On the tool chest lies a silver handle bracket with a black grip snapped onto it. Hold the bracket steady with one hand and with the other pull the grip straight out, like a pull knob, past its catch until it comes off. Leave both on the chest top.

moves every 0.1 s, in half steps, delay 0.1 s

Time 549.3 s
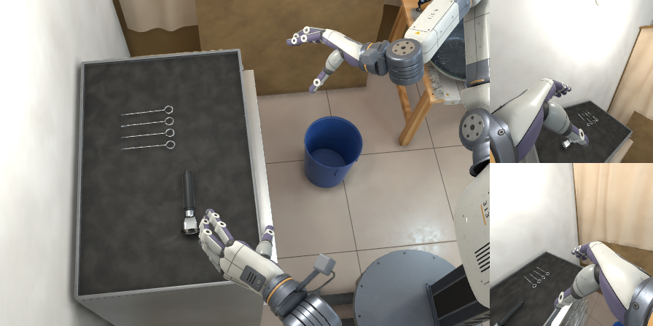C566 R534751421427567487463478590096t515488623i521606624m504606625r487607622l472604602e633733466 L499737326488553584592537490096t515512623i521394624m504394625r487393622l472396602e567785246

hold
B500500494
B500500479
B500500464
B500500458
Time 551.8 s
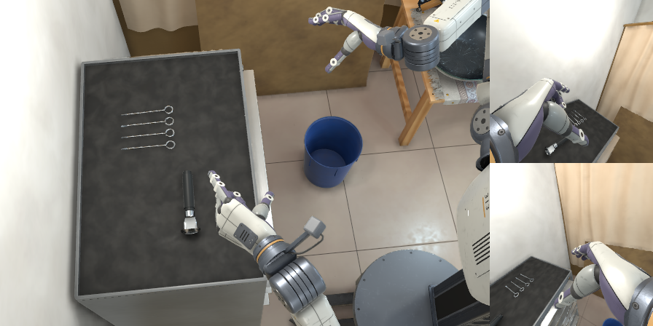C566 R545751435426567495474478594096t515488623i521606624m504606625r487607622l472604602e649733468 L500737344498553585590537479071t515512623i515395624m506457578r490460569l478461563e558785257

Lr500500497l501500497
Ll500500498
R498504498500498500500t500509501i500491501m500491500r500491500l500493504 L498504500t500491502i500515502
R493516493502490500500t500512501i500488501m500488500r500488500l500491505 L496514502498498500500t500488502i500517502
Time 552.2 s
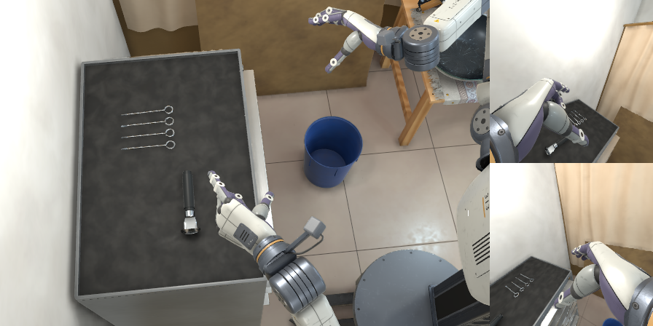C566 R545751435426567495474478594096t515488623i521605624m504606625r487606622l472604602e649733468 L500737344498553585590537479072t515512623i515395624m506456574r490460567l479461560e558785257

R487530486506482499500t500513501i500486501m500488500r500488500l501491504 L492524503494496497500t500488501i500515501
R482542482506478499500t500512500i500489500m500488500r500488500l501490504 L487532507492494497500t500489500i500511500
R476550477508474499500t500511500i500490500m500488500r500488500l500492503 L485538508492494497500t500491500i500504500
R469556470510468497500t500509500i500497500m500498500r500494500l500495502 L483546508491492495500t500490500i500504500
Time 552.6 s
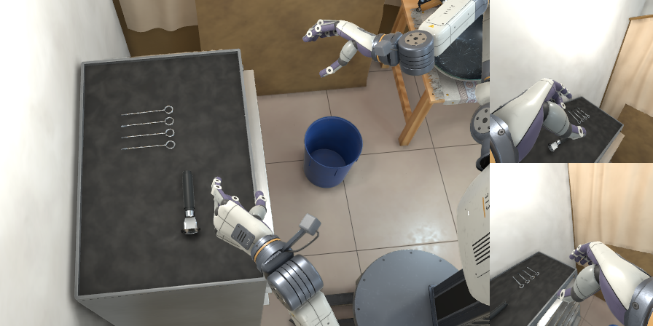C566 R542758432428568488461474588070t515504624i521588626m504590625r488590622l473592608e648739470 L497743345496556582592535480046t515497625i515415626m506456574r490460567l479461560e558786257

R466560468510466497500t500502500i500499500m500498500l500497500 L479552506489490495500t500494500i500507500r500500499
R462562465510466497500t500509500i500495500m500497500r500498500l500497500 L479556508489490495500t500501500i500501500
R458560465511466495500t501523497i500487499m500491499r500498500 L479554510489492495500t500500499i500502500
R454558464509466495500t500501500i500499500m500499500 L479552510489492495500t500483498i501515498m500500498r500499498l500500498
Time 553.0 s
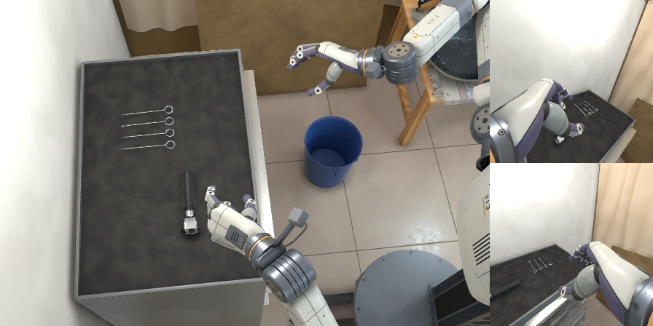C566 R534771424434571476440469573056t515513625i521583626m504585625r488585622l472586609e645745472 L493754346493563577594530484039t515491625i515419626m506456574r490460566l479461560e559788258

R452556464509468495500t500493500i500503500m500501500 L479554508488490497500t500497500i500499500m500500501r500499500l501500500
R450552466510470497500m500502500 L479554508488490497500m500500501r500500501
R448548464510470497500 L479552508489490495500l500500501
R444546463509470495500 L479554510489492495500
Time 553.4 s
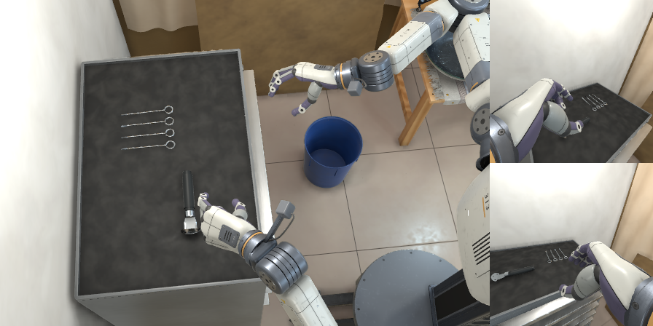C566 R523784415445576466422466552057t515511624i521583625m504584625r488584622l472586609e631772472 L488767348490570570596525489035t515488625i515419626m506456574r490460566l479461559e559791261

R442544461509470495500t500499500 L479554508489492495500
R438542461509472495500 L479554508488490497500
R438540463511474495500 L479552508488490497500
R436534462509474495500 L479552510489490495500
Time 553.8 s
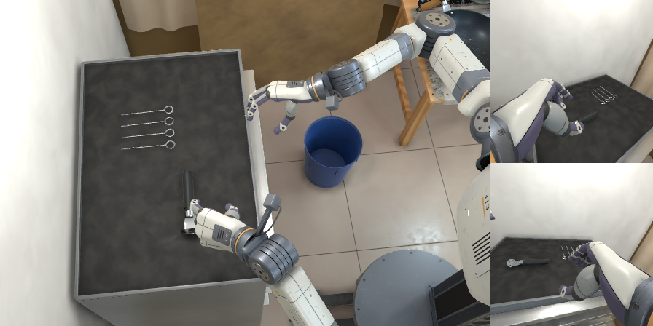C566 R512793407455580460412467534058t515511624i521583625m504583625r488584622l472586609e621785468 L484778349488576564597521493036t515488625i515418626m506456574r490460566l478461560e559792263

R436532464509474493500 L479552508489490495500
R434532464509476493500 L479554508489492495500
R432530464507476495500 L479554508490492497500
R432528466507478495500 L479554508490490497500e498500516
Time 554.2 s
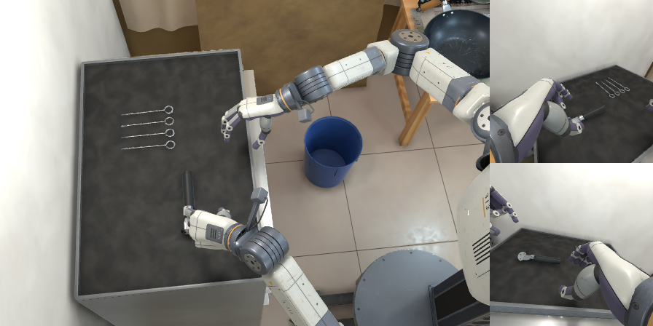C566 R498800399467585458406470514058t515510624i521583625m504583625r488584622l472586609e606793460 L479790351488581557599517498036t515488625i515418626m506456574r490460566l478461560e559793267

R432526466507478493500 L481554508489490495500
R432526466507478493500 L481552508489492495500
R430528466507480493500 L481554508489492495500
R429530470507482493500 L481554508488490497500
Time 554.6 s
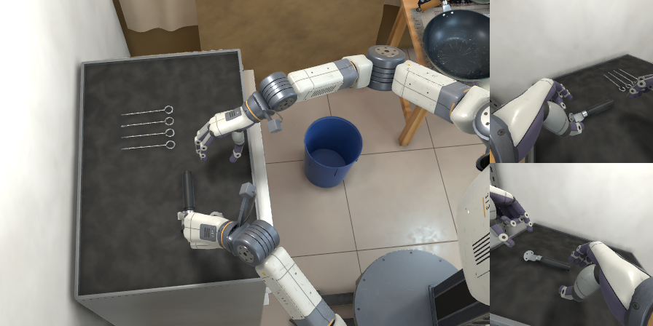C566 R483806391479588457403475497058t515510624i521583625m504583625r488584622l472586609e590795449 L475802352487586549599513503036t515488625i515418626m506456574r490460566l478461560e559793271

R433530470505482493500 L483552508488490497500
R444528475503486494500 L487544507490492497500
R458524481502490496500 L489534505492494497500
R471518489502492498500 L494524503
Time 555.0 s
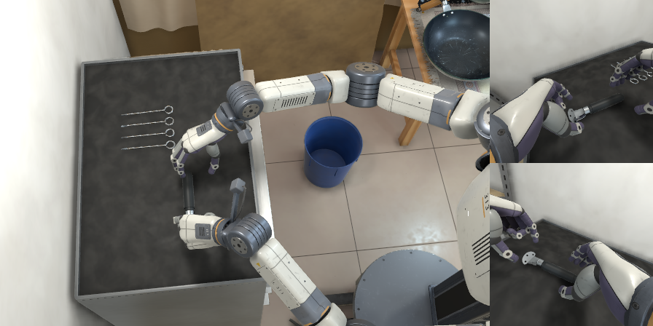C566 R470813384490590458403481483058t515510624i521583625m504583625r488584622l472586609e575793433 L471813353487590541599510509036t515488625i515418626m506456574r490460566l478461560e559794278

R483514492502494498500 L496516502498498500500
R492506497 L498508500498498500500
hold
hold
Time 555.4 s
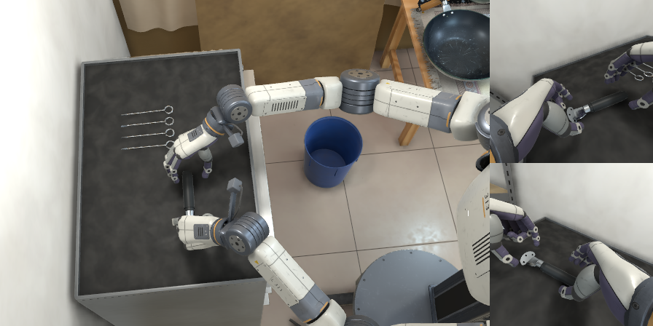C566 R467815383492591459404482480058t515510624i521583625m504583625r488584622l472586609e572792430 L470815354487591540599510510036t515488625i515418626m506456574r490460566l478461560e559794279

hold
R493510489500502500500t500505500i500495500m500495500r500495500l500495500 L492508515t500494500i500504500
R488522479 L484516530
R488532480t500505500i500495500m500495500r500495500 L484526534i500505500e496482532
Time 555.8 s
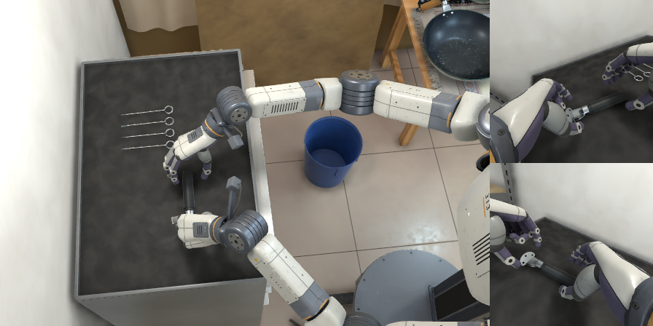C566 R466817381491591459403482481051t515514624i521580626m504580625r488580622l472582609e571793428 L469817357487591540599510510031t515485625i515421626m506456574r490460566l478461560e559793283

R491536489500502500500t500504500i500495500m500495500r500495500l500496500 L487532527500502500500t500496500i500505500e494480519
R497532494t500504500i500495500m500495500r500495500l500496500 L492534513t500496500i500506500e495486507
R500528498t500504500i500495500m500496500r500495500l500496500 L498530504t500496500i500506500e498494500
R500520500t500504500i500495500m500496500r500495500l500496500 L500524500t500495500i500506500e498496498
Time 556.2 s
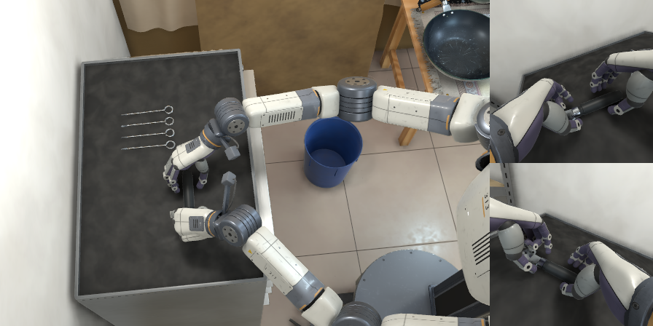C566 R465823380491591459403482482042t515518624i521575626m504575625r488575622l472578609e571795426 L467823360488591540599510509025t515481625i515426626m506456574r490460566l478461560e558790286

R500516500t500504500i500495500m500496500r500495500l500496500 L500518500t500495500i500506500e498498498
R500508500t500504500i500494500m500496500r500495500l500495500 Lt500495500i500506500e498498498
Rt500504500i500494500m500496500r500495500l500495500 L500504500t500494500i500506500
Rt499504500i500494500m500496500r500495500l500495500 Lt499494500i500506500
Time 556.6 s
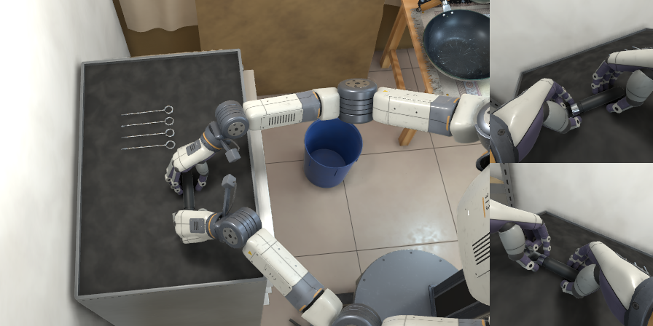C566 R465826380491591459403482482031t516523624i521567626m504570625r488569622l472572609e571796426 L467826361487591540599510509014t516474625i515434626m506456574r490460566l478461560e558789285

Rt499504500i500494500m500496500r500495500l500495500 Lt499494500i500507500
Rt500504500i500496500m500496500r500495500l500495500 Lt500498499i500504499
Rt500499500i500499499m500496500r500495500l500494500 Lt502483494i503518493m500500498r500500498l500500499
Rt500499500i500500499m500496500r500495500l501494500 Lt504467486i506532485m500500497r500500497l501500497
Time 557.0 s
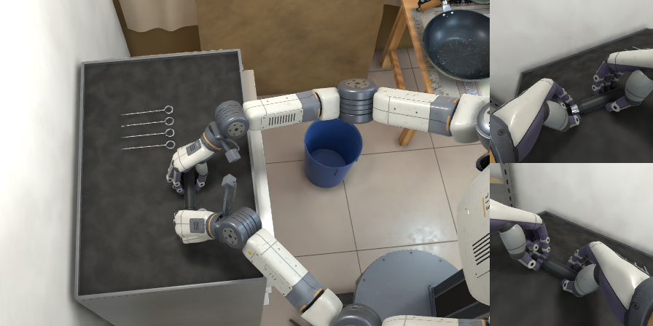C566 R465826380491591459403482482025t515524625i521564626m504565625r488562622l472565609e571796426 L467826361487591540599510509011t515472625i515437626m506456574r490460566l478461559e558789285

Rm500496500r500495500l501494500 Lt505457478i508539477
Rm500496500r500494500l500494500 Lt505458479i508538478m500500497r500500497l501499497
Rm500495500r500494500l500494500 Li508539478m500500497r500500497l501499497
Rt500510498i500497499m500499499r500500499l500501500 Lt504466485i506534483m500500497r500500497
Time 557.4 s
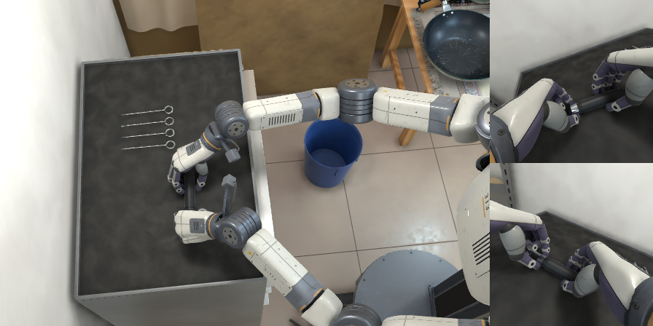C566 R465825380491591459403482482025t515523625i521565625m504561625r488558622l472559609e571796426 L467826361487591540599510509008t515470624i516438625m506456571r490460563l479461556e558790286

Rt502527492i499489496m500496497r500501499 Lt503474490i505527489m500500497r500500497l500500498
Rt504541483i499481493m500492495 Lt503481494i503520493m500500497r500500497l500500498
Rt505542481i499479492m500489495r501494498 Lm500500497l500500498
Rt504537484i499480493r501494498l500499500 Lm500500497r500499497l500499498
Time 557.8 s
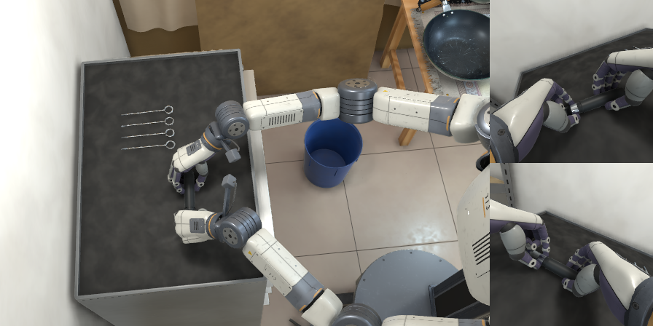C566 R465826380491591459403482482020t516528624i521564625m503562625r487560622l472560609e571796426 L467826361487591540599510509009t515470624i515437626m506456567r491460559l479460553e558789286

Rt504540481i499477491m501487494r501492497
Lt502480494m500500497l500499499
Lr499499499l500499499
R500502504 Lt502476492i504525490m500499498r499498499
R499502510 Lt503472489i505529487
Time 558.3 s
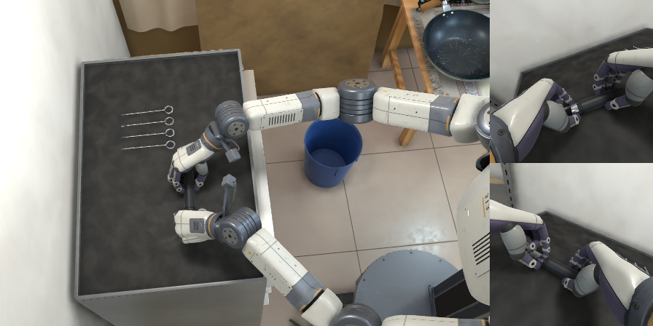C566 R465826380491591459403482481020t515528624i519563625m503562625r488559622l472559609e571796426 L467826361487591540599510509009t515470624i515437626m507455563r490458556l478459551e558789286

R498502516 Lt503468487i506532485
R497502522 Lt504465484i507536482r500499500
R497502526 Lt504462481i507539478
R496502532 Lt503461480i507541476
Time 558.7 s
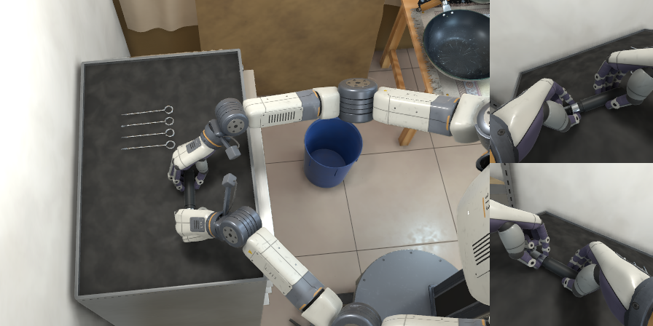C566 R465826381492590458404482481020t516528624i519563625m504561625r488559622l472559609e572796426 L467826362488591540599510508008t517469624i516437626m506455562r490457556l478458551e558789286

R496502538
R496500532 Lt503464483i507539479
R497500530t502540482r500495498 Lt503472488i506532485m500500499r500499499l500499499
R497502530t499533487i502480493m501489496 Lt502479493i504525490r500499498
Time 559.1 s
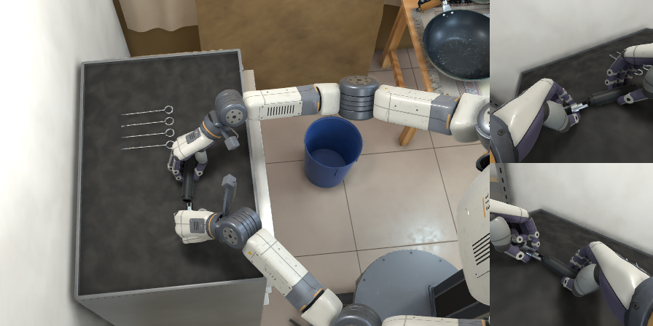C566 R464826388491591458403482482019t518528624i518564625m503561625r488557621l472559609e572795427 L467826360487591540599510509008t516469624i516437626m506455562r490457556l478458551e558789285

R497502526t498528490i502482494m501491497r500497499 Lt501482494i503521492r500499499
R497502522m501491496
R498502516t498529489i500483494 Lm500500501l500501501
R499502512i500484495
